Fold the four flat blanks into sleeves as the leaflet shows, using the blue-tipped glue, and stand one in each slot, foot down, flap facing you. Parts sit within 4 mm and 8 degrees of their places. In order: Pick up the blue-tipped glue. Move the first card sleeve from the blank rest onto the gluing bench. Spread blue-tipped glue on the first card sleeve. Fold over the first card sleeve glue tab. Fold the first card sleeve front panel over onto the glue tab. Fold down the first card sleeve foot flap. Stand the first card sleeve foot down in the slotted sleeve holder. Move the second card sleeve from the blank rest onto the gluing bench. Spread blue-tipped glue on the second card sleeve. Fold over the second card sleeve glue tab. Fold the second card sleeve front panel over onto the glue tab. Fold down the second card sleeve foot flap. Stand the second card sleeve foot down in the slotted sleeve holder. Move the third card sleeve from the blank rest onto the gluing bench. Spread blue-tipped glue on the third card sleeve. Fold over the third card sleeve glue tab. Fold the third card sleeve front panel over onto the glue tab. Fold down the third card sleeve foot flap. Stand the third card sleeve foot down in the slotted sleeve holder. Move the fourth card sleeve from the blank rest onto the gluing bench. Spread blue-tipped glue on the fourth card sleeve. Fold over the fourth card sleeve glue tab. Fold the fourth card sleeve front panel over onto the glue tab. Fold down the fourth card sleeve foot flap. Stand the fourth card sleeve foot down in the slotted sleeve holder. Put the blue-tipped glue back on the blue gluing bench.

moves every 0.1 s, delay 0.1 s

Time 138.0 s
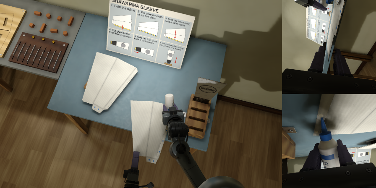C569 R530815358493569572400500491039e570777237 L490825304514500599500600500026e438776195

hold
R500497503
R499494503
R493494488
R486495469
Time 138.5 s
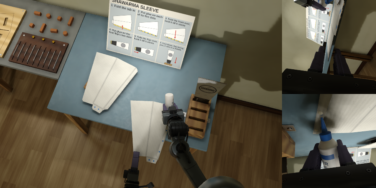C569 R529813357493569572400500491039e570777236 L490825304514500599500600500026e438776195

R487500467
R493504477
R498504489
R500504495
R500504497
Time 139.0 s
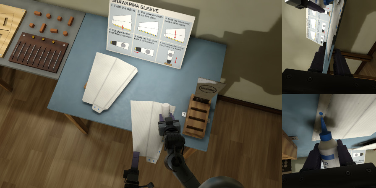C569 R525815346493569572400500491039e571779229 L490825304514500599500600500026e438776195

hold
hold
hold
R500497503
R499494503
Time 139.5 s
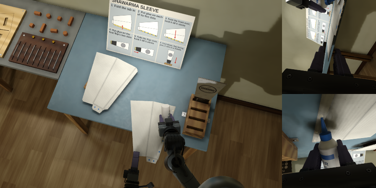C569 R525815345493570571400500491039e571779229 L490825304514500599500600500026e438776195

R492494487
R486496469
R488500467
R493503478
R498504489
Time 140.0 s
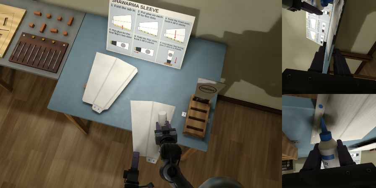C569 R521814334493570572400500491039e571780224 L490825303514500599500600500026e438776195

R500505494
hold
R500502498
hold
hold
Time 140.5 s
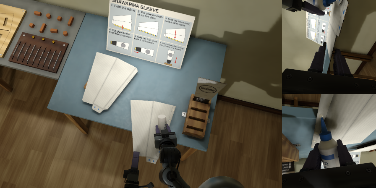C569 R520815332493570572400500491039e572780221 L490825304514500599500600500026e438776195

R500497503
R499494503
R493494488e501500498
R486495469
R488500467
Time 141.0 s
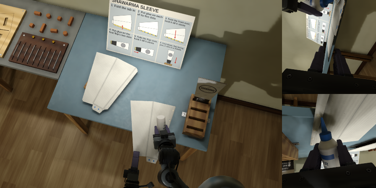C569 R517813326493569572400500490039e572780219 L490825304514500599500600500026e438776195

R493503478
R497504489
R500504495
R500504496
hold
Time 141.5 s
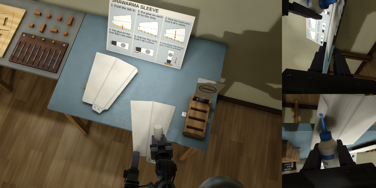C569 R516815319493569572400500491039e572780215 L490825304514500599500600500026e438776195

hold
hold
R500497503
R499494504
R492492494
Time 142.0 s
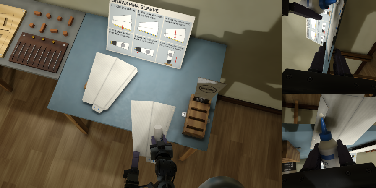C569 R515814320493570572400500491039e572780215 L490825304514500599500600500026e438776195

R483492482
R479493474
R480493474
R488495484
hold
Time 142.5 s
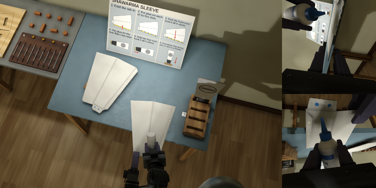C569 R507810309493569572400500490039e567779211 L490825304514500599500600500026e438776195

hold
hold
R506488507 L499500500500500501474
R513476514 L498500501499501501500
R515474517
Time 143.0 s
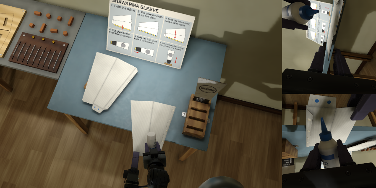C569 R509805312493570571400500491039e566779213 L490825304515500599499600500026e437776195

R512477516e500500515
R510482512501499498500
R508486510501497497500
R506489509501495495500
R505489510501494494500
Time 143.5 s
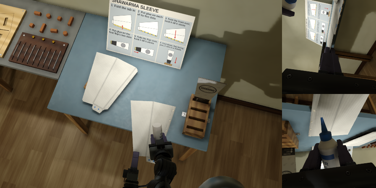C569 R514796318493569572401503487039e566779218 L490825304515501599499600500000e437776195

R504491509501492492500
R503492510502490490500 L500499500501500502500
R503493510502487489500 L500495500502500512500
R502494511502485487500 L501490500503500523500
R501495511503484485500 L503488500504500529500e489498508
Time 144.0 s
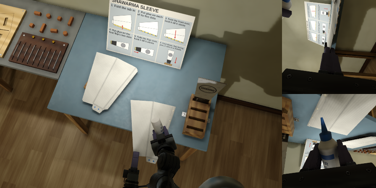C569 R516792324491568572408521468039e569779225 L490824304515500599486599502000e436776196

R500496511503482484500 L504489499505500530500e490498509
R500497511503480482500 L505489499505500529500e492499508
R500498511504479481500 L506490499504500529500
R499499509504480482500 L508490499504500529500
R498500508503482484500 L509491499504500529500
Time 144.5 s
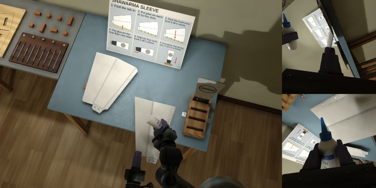C569 R516790330488567573437551442039e578778235 L492817304515500599436576510000e431775200

R498500508503483485500 L510493499504500529500
R499500508503483485500 L510494499504500529500
R499500507502483485500 L511494499504500529500
R498499507502483485500 L511496498504500529500e501501510
R498500507503484486500 L512498498504501529500
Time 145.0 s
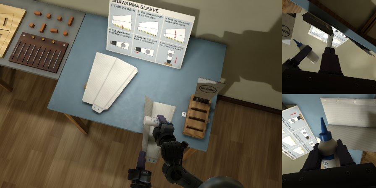C569 R515791334484568571482569430039e586776242 L499813303514500599404524514000e432776204

R499500507503484486500 L512499499504501530500
R499500507503483485500 L512500498504500529500
R499501507502484486500 L513502498504500529500
R499503504501491492500 L512503498504500529500
R499507501501497498500 L511504498504500529500
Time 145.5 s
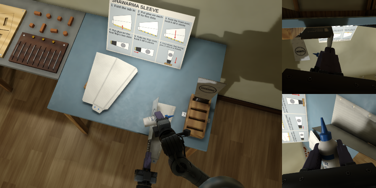C569 R515791338482570569517572432039e589775244 L505814302515500599405474514000e435777207

R500515499 L511506498504500529500e509503510
R500523499 L511507498504500529500
R500526500 L509508499504500529500
R500526500 L508508499503500527500
R500522500 L505506500502500517500
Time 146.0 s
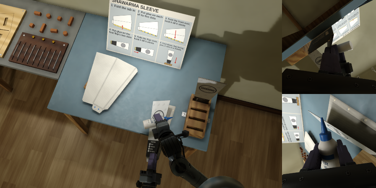C569 R514802338481569570518572433039e589777240 L510817301515499599433426509000e441779211

R500517500 L502502500500500506500
R500512500
R500507500
R500504500
hold
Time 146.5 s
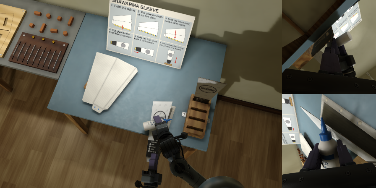C569 R514810338481569570518572433039e588778237 L511818301515500599441420509000e442779212

hold
hold
R500499500 L500501500500500500513
hold
hold
hold
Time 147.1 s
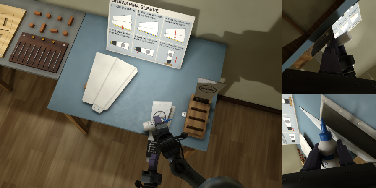C569 R514810338481569570518572433039e588778237 L511818301515500599441420508005e442779212

hold
hold
R501500500 L499499494
R501501500 L497499484e496498485
R501502499 L495501477e495498479
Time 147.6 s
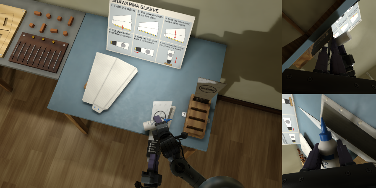C569 R515810338481569570518572433039e588778237 L511818298515500599441420509013e441779209

R501503498 L495502475500500501500e494497479
R503504499 L490504481501501505500e492496482
R505507500 L482508491502502510500e487495489
R505511500 L477511497503502514500
R504513499e499502493 L475512499504503516500
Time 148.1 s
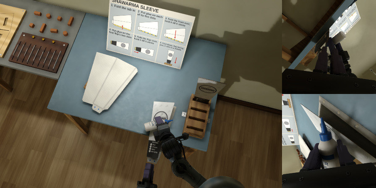C569 R516813338481569570518572433039e589778236 L503821289517500599453412508013e436777202

R504513499 L474513499504503516500
R503511499 L473514499503502516500
R502509500 L474514499503502516500
R501508500 L474513499503503516500
R500507500 L473513499503503517500
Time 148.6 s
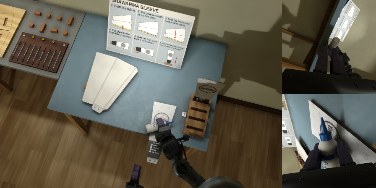C569 R518819337481569570518572433039e589778234 L490828289522499598479402504013e429774203

R500505500 L473514499503502517500
R500504499 L480511499503502512500
R500504499 L491504499
L498501500500500501500
hold
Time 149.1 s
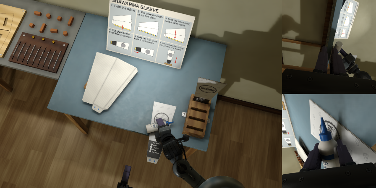C569 R518820338481569570518572433039e589778233 L480833289525500597500400500013e423772205

hold
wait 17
R500502499
R500499499
R500495499
R499490500
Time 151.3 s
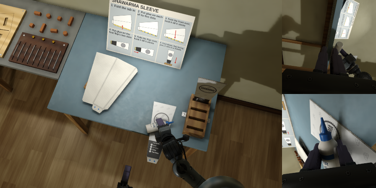C569 R518819337481569570518572433039e589778233 L480833289525500597500400500013e423772205

R499489501
R499494501
hold
hold
hold
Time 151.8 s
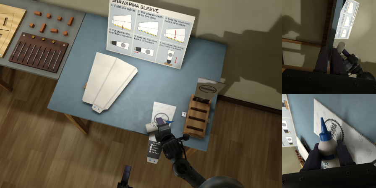C569 R517816337481569570518572433039e589778234 L480833288525500597500400500013e423772205

R498491492497505507500
R495483483494511514500
R489487474491517520500 L500500499
R484494468489521525500
R481497466489522527500e470503459
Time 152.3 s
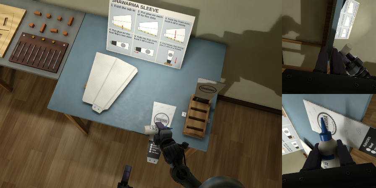C569 R513811327476572566480563424039e582780223 L480833289525500597500400500013e423772205

R481497466489522526500e468500457
R482497466488522526500
R481497466488522527500
R481497467489523527500e481491460
R481499466489522526500e496493468
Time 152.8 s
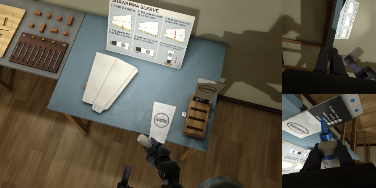C569 R504809310467572562430526433039e569779203 L480833288525500597500400500013e423772205

R485507467492515519500e506495475
R489514471495508511500e506495478
R493511482498504505500e502496486
hold
hold
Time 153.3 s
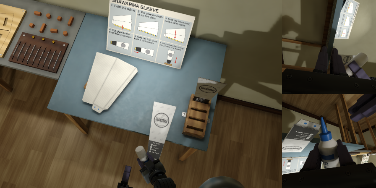C569 R497813296463569562414500449039e569776189 L480833288525500597500400500013e423772205

hold
hold
hold
R500500499
hold
hold
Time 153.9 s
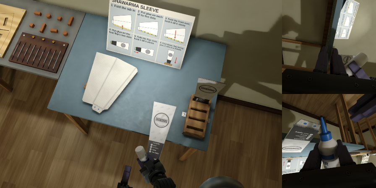C569 R498813296463569562414500448039e569776189 L480833288525500597500400500013e423772205

R500500512
R499500524500499500500
R499501529
R499504526e499505523
R501505513e508505516
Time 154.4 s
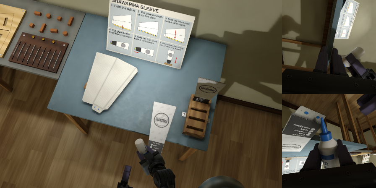C569 R497814306462570561415500448039e566777196 L480833289525500597500400500013e423772205

R503505501e511503506
R502504496e508501500
hold
R500500500
R500499501
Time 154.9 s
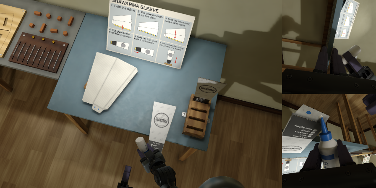C569 R498816307462569561415500448039e570778200 L480833288525500597500400500013e424772205

R499497502
R498494504
R505494503
R513496500
R514500496
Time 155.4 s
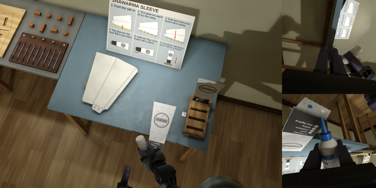C569 R500814308462570561415500448039e571778200 L480833289525500597500400500013e423772205

R509503495
R505504496
R503504496
R502503497
R501502499
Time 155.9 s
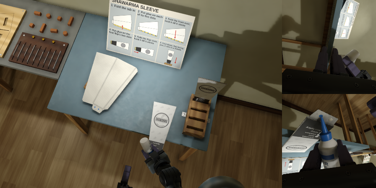C569 R503816306462570561415500447039e573778197 L480833288525500597500400500013e423772205

hold
hold
R498496502
R496493502
R493494492
